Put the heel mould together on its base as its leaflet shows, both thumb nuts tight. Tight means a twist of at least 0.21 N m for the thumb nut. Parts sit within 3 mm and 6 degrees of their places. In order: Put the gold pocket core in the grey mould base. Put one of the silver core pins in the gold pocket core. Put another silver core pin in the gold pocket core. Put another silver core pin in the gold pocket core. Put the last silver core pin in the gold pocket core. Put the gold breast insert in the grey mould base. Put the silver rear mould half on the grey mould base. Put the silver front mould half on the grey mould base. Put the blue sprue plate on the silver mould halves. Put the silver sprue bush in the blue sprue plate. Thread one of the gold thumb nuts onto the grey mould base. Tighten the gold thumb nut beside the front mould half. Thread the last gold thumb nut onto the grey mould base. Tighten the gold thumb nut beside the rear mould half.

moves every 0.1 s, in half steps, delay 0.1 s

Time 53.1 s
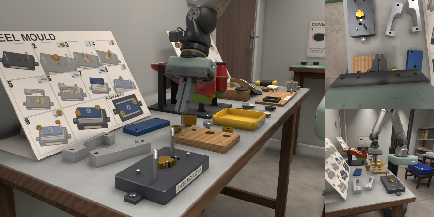C514 R511544420477590464416500554003e583422443

R482458436
R474480411e491500467
R472494395
R471500391
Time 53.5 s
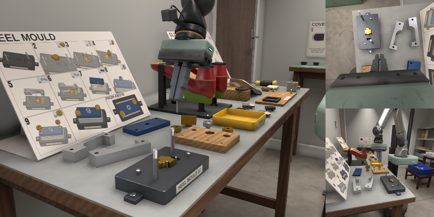C514 R506539402477591464416500554003e582422435

R472504395
R476518409
R481534430
R490548459
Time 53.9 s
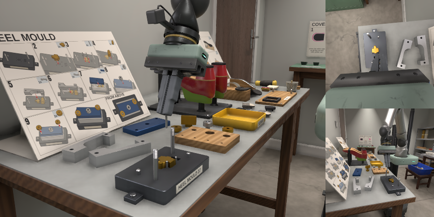C514 R500543382478591464416500554003e574426425

R496552484
R500540498
R500524500
R500510500
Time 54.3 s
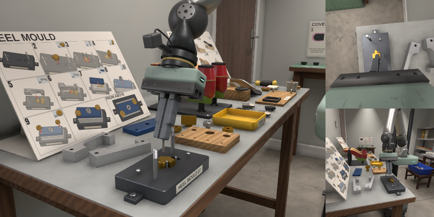C514 R500551380477591464416500554003e568430425

hold
R500500502
hold
hold
